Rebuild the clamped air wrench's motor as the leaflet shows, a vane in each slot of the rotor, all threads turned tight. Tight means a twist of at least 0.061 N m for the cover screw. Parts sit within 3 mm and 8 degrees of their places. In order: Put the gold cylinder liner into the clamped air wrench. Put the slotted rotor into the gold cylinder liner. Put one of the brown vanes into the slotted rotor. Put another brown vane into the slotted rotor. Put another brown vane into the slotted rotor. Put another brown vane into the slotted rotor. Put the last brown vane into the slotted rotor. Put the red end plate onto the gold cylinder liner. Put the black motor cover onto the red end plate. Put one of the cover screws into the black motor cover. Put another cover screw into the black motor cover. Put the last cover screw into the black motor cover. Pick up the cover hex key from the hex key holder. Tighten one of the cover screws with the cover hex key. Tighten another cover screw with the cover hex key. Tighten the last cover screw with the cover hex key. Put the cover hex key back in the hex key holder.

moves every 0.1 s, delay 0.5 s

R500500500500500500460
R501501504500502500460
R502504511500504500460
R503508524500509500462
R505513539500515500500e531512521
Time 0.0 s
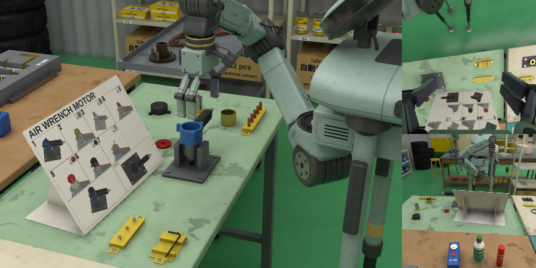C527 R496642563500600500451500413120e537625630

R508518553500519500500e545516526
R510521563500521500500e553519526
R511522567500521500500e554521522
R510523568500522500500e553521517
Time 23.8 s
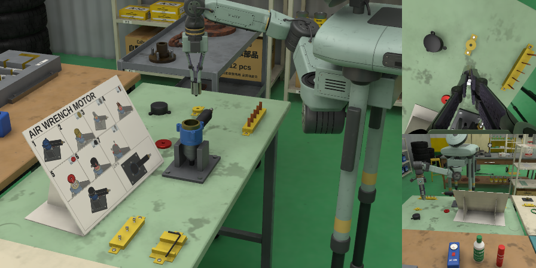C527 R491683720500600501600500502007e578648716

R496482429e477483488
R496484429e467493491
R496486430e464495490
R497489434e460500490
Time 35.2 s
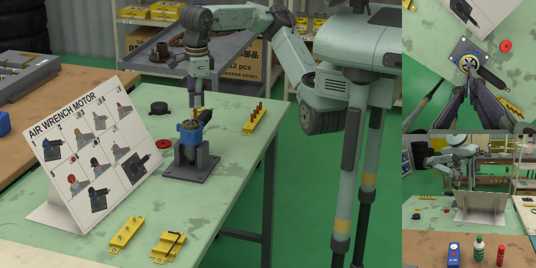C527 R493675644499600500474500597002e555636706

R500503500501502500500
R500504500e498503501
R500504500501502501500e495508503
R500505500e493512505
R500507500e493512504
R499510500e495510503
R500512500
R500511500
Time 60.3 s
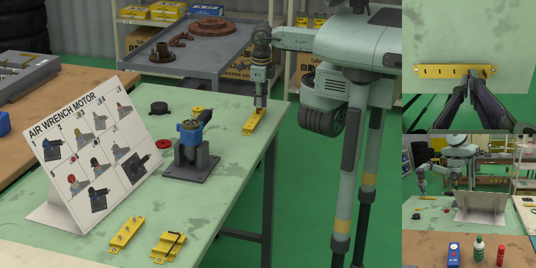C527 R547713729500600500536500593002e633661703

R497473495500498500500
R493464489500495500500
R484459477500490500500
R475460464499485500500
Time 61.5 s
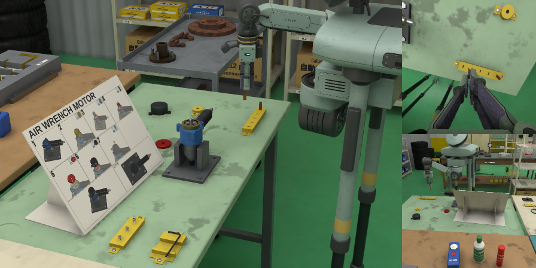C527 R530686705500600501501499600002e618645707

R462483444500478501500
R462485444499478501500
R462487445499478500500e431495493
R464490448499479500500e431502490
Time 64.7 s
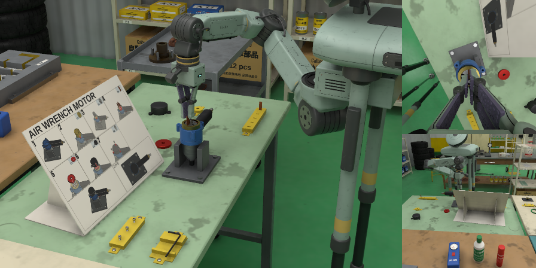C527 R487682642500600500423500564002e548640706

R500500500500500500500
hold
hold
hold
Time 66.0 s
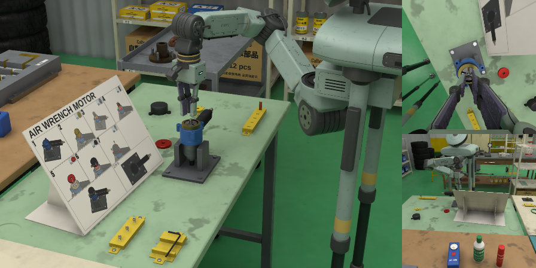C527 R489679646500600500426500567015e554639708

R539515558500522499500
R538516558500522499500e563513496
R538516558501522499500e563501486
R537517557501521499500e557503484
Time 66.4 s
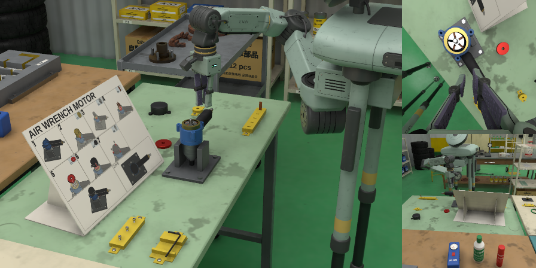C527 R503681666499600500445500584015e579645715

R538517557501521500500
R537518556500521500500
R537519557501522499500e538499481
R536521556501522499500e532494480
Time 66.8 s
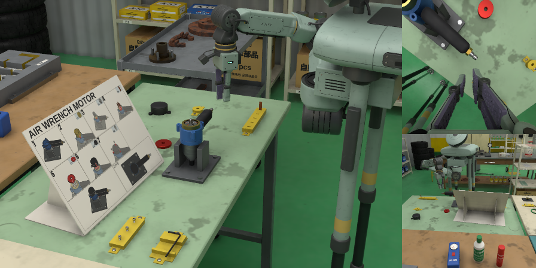C527 R520688693500600499477501597015e605650714

R535521553501521500500
R530522547501518500500
R524522538501514500500
R515523524501508499500
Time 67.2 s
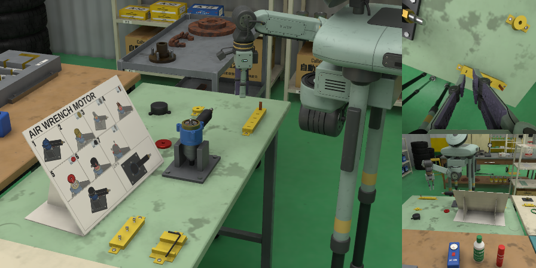C527 R534695713499600499503501600015e624654708

R507523512501504499500
R501520504501501500500
R499515501
R500508500
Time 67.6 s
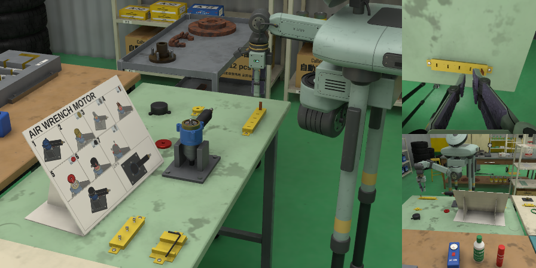C527 R548705735500600499533501595015e632657703

hold
hold
hold
hold
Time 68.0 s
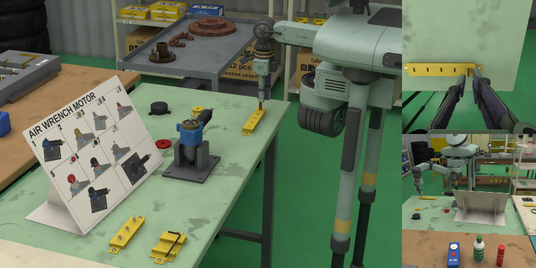C527 R550712738500600500536500593015e633661703

hold
hold
R499500499
hold
R500500499
R500500499500500500485
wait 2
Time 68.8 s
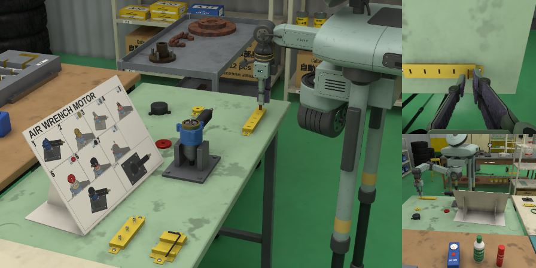C527 R550713738500600500536500593015e633661704

hold
hold
hold
hold
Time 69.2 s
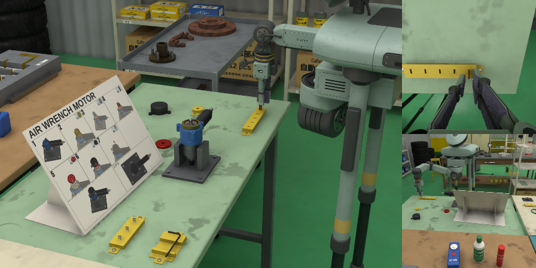C527 R550713738500600500536500593014e633661703

hold
hold
hold
R500493500
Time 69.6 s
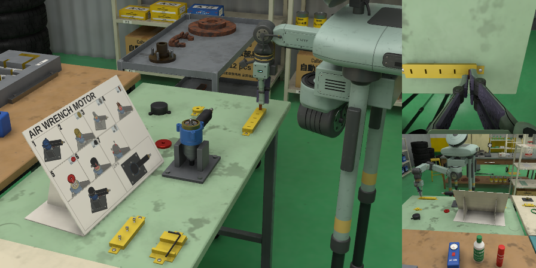C527 R550713738500600500536500593002e633661703

R499486499
R496479492500501500500
R490475483500503500500
R481472468500505500500
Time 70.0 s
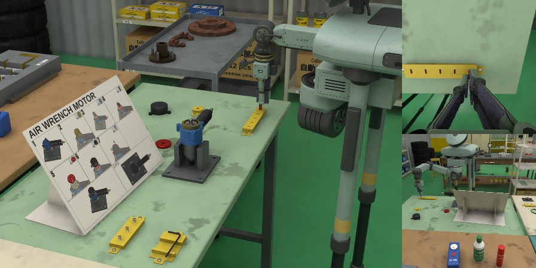C527 R550713738500600500536500593002e633661704

R472471455499508500500
R468472447499510499500
R466473444499511500500
R465475443499511500500e471484510
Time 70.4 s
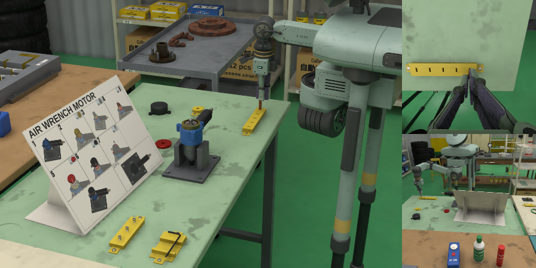C527 R549707735500600500537500593002e632657703

R465476442499511500500e464495517
R464478443499511500500e456499520
R464478442499511500500e450494517
R464478441499511500500e444492514
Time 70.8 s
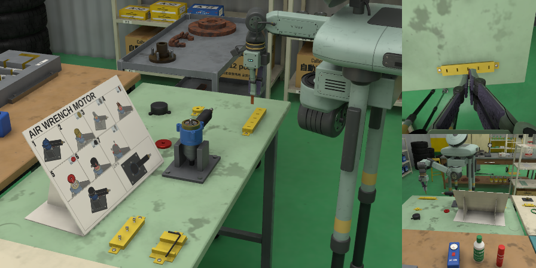C527 R536694714500600501549499587002e625645703

R465478442499511501500e444485506
R464479442499511501500e441484501
R464480441500511500500e434487499
R464482441500511500500e429493496
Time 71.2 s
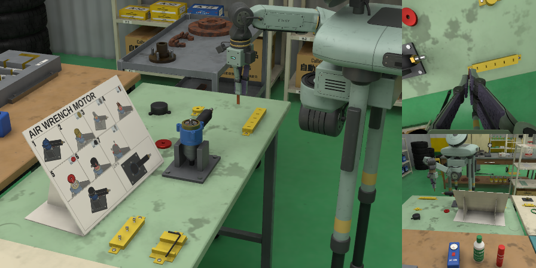C527 R523686694500600500560499580002e607642710

R465484444499511501500e431495490
R468487448499510501500e436499487
R472491454499509501500e443502486
R479500466500507501500e456507490
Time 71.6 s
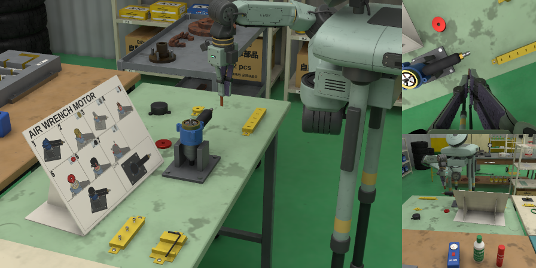C527 R509677670500600500572500569002e582636711

R486508478500505501500e472507494
R493513490499502500500e488507499
R498512497
R500508500
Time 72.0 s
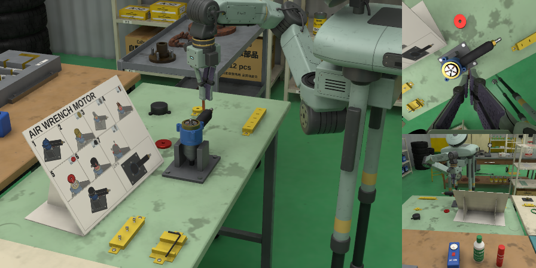C527 R495670647501600500581499558002e556635706

hold
hold
hold
hold
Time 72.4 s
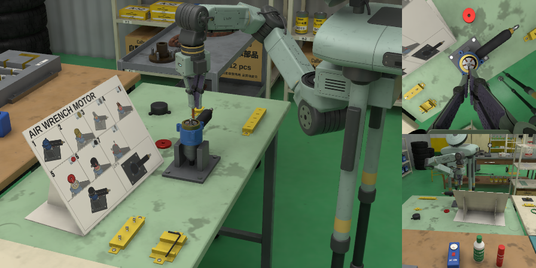C527 R490674639500600500585500553002e548637704

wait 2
R500501500
R500503500500500501500
R501504500
R501504500500500501500
R500505501500500501500
R499507501
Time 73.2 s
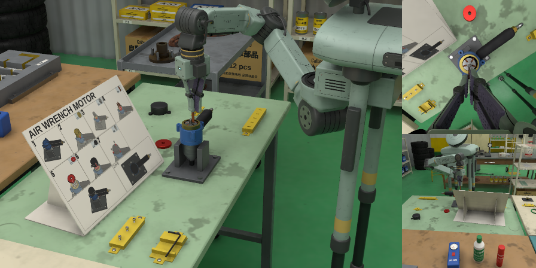C527 R490675639500600500584500554002e548637705

R500510500
R500511500
R500511500
R500509500
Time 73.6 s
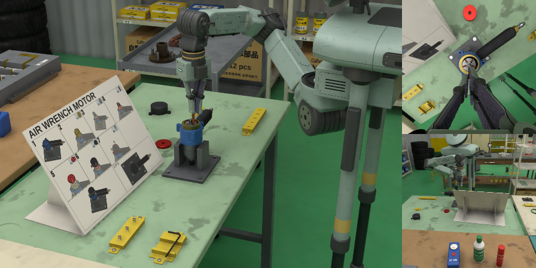C527 R491677639499600500584501554002e549638705

hold
hold
R500500500
hold
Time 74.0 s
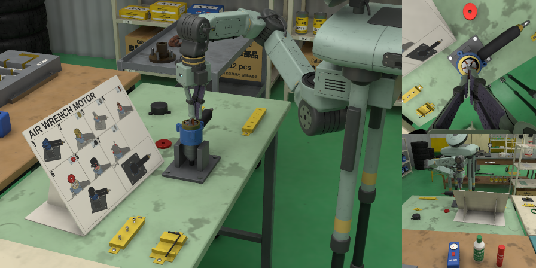C527 R491681639499600500584501554002e549640706

R500500500500500500510
R500500500500500500506
hold
hold
hold
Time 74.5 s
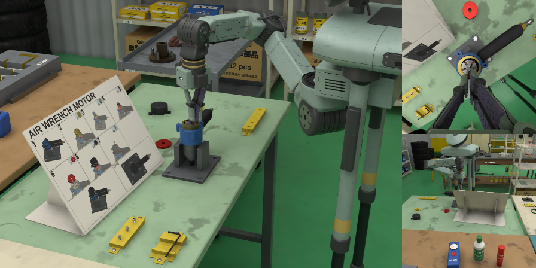C527 R491682639499600500584501554002e549640706

hold
hold
R500496500500500500540
R500492501500499500540
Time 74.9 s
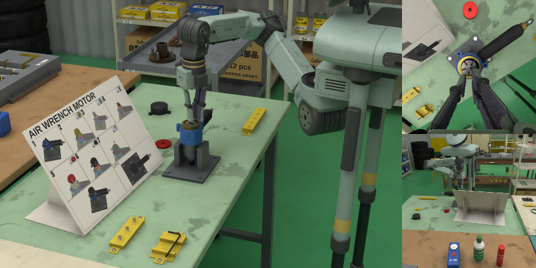C527 R491682639499600500584501554012e549640706

R499492501500493500540
R498495502500484500540
R497498504500470500540
R497500505501458499535e484525505
R497502505501450499500e489517503
R497503504501448500500e495509501
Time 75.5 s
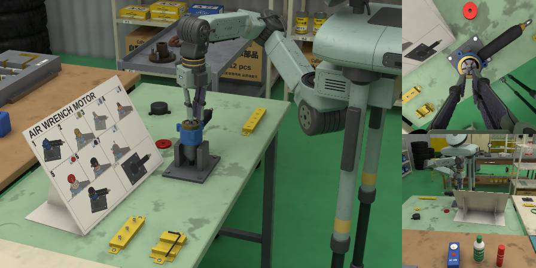C527 R491680639499600500584501555019e549640706

R498503504501448500500e500502501
R498503504500453500500e501501501
R498505504500464499500e504497501
R498506502500477500500e502500501
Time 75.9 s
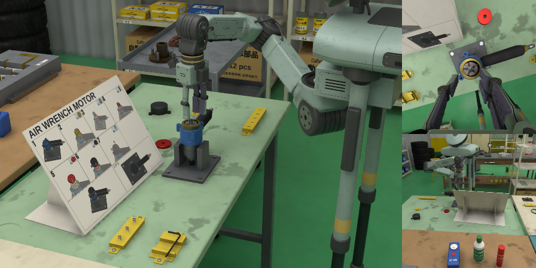C527 R489680641499600500542501591058e544647708

R499507501500489500500
R500508500
hold
R500502500500500500500
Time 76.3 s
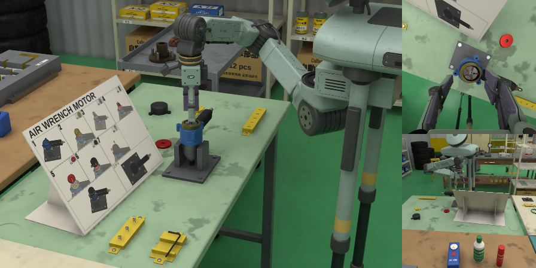C527 R488681643500600500483500598066e545648708

hold
hold
hold
hold
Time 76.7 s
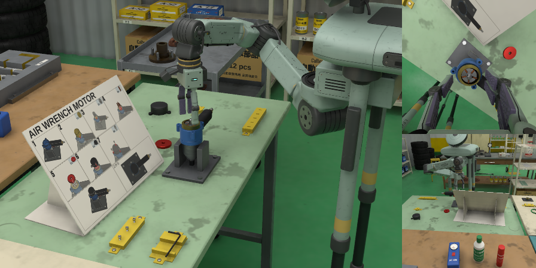C527 R488684643500600500468500595066e545649709

hold
R500504500
R500508500
R500510500
R500509500
R500505500
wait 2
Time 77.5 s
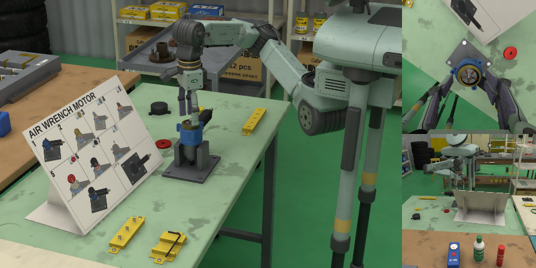C527 R488686643500600500468500595066e545650709

R500500500500500500483
hold
hold
hold
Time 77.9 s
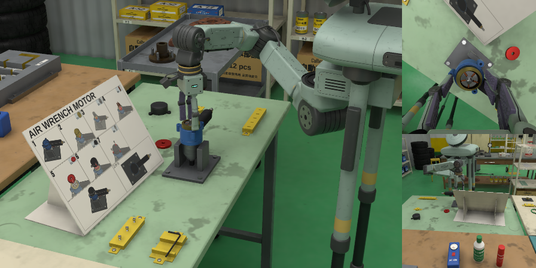C527 R488688643500600500468500595066e545651709

hold
hold
hold
R500500500500500500494
hold
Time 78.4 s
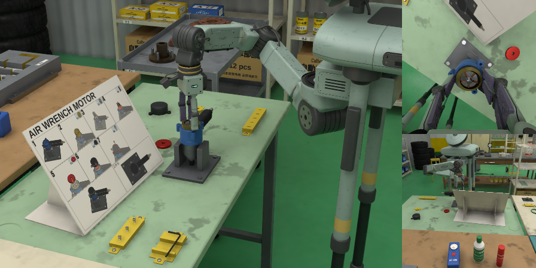C527 R488688643500600500468500595053e545651709

hold
hold
hold
R500500500500508500500
R500500500500519500500
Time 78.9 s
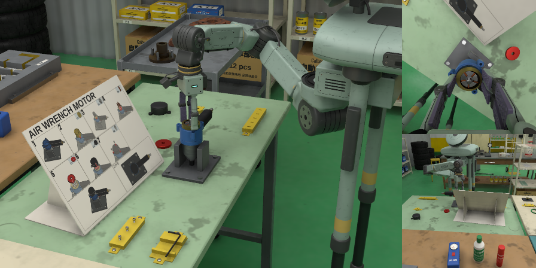C527 R488688643500600500468500595053e545651709

R500500500500534500500
R500500500500545500500
R500500500500551500500e512479495
R500500501500553500500e506490497
R500500500500554500500e500499499
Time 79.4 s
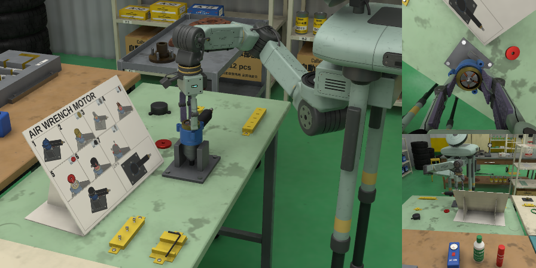C527 R488688643500600500480500598053e546649709

R500500500500554500500e500498499
R500500500500554500500e499501500
R500500500500554500500e497505501
R500500500500550500500e498503500
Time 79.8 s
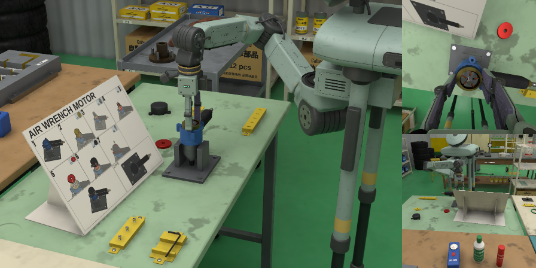C527 R488688643500600500537500593053e550642708

R500500500500541500500
R500500500500526500500
R500500500500508500500
R500500500500485500500
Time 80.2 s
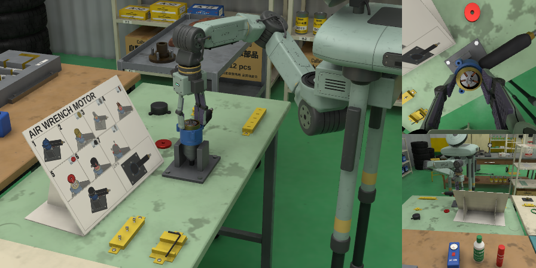C527 R488688643500600500592500540053e549643708

R500500500500467500500e489519505
R500500500500455500500e488519504
R500500500500449500500
R500500500500446500500
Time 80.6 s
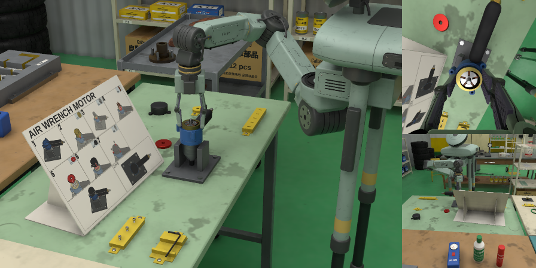C527 R488688643500600500600500493053e551640707

R500500500500446500500e494509501
R500500500501446500500
R500500500501446500500e499499499
R500500500500447500500e500499499
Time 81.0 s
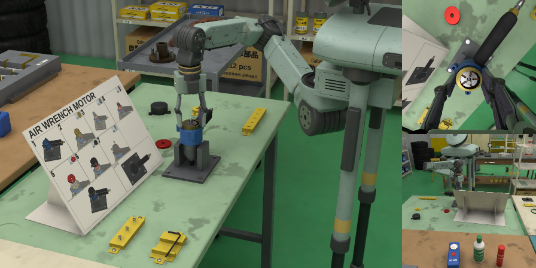C527 R488688643500600500592500540053e547647709

R500500500500449500500e502496499
R500500500500460500500
R500500500500473500500
R500500500500485500500
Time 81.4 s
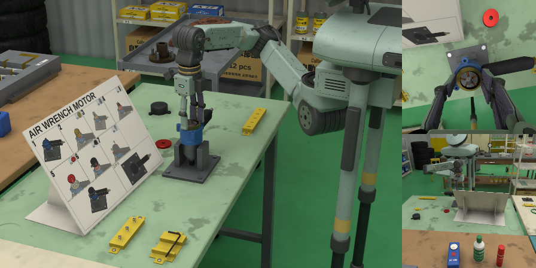C527 R488688643500600500539500592053e544651709

hold
hold
hold
R500500500501500500510
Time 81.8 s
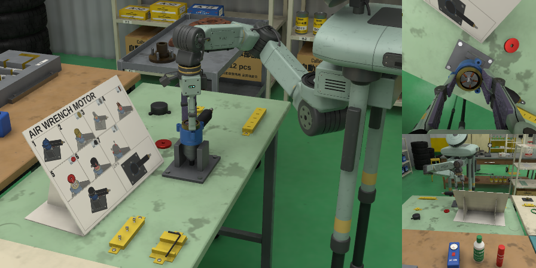C527 R488688643500600499473500596053e544652710

R500500500501500500509
hold
hold
hold
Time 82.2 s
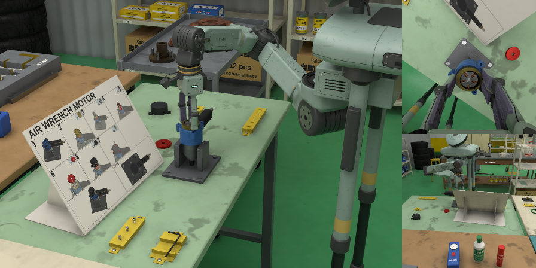C527 R488688643500600500468500595053e544653710

hold
hold
hold
R500493500
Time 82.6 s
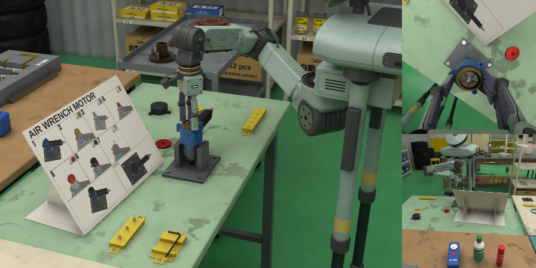C527 R488688643500600500468500595062e544652709

R500486502500501500510
R502479509500502500500
R502477521499504500500e517488503
R498485539500508500500e532484507
R493498554500511500500e534492510
R483514559500514500500
R472527554500515500500
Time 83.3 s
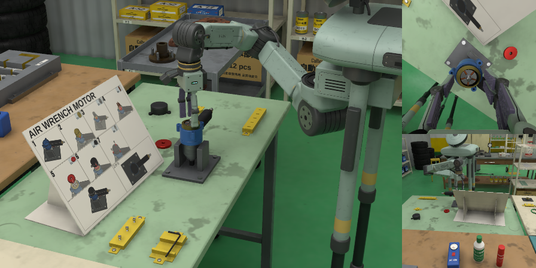C527 R488683644500600500469500595066e545650709

R464539543500516500500
R462545532501516500500
R463551523501516500500
R468552515501514501500
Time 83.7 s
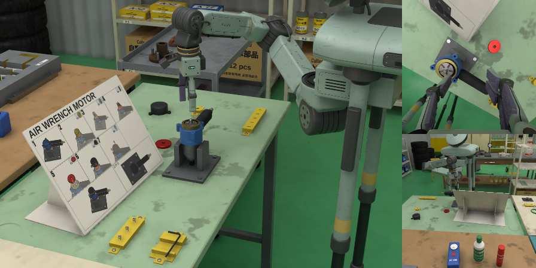C527 R484683667500600499486501599072e556648713

R479547507501510501500
R489539502501506501500
R495528499
R498517499
